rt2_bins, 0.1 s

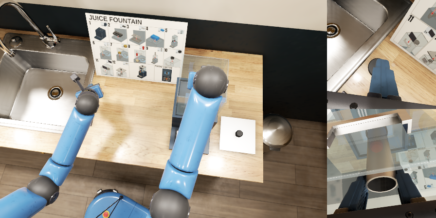R 790 -86 327, 40 15 -91, -34 94 0, 47. L 653 345 112, 43 51 -74, 77 -64 0, 0. Base. Camera 463 -135 992, 27 17 -95, 47 -88 -2

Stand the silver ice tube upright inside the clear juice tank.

0 128 128 126 128 128 128 153 128 128 128 128 128 128 255 128 128 128
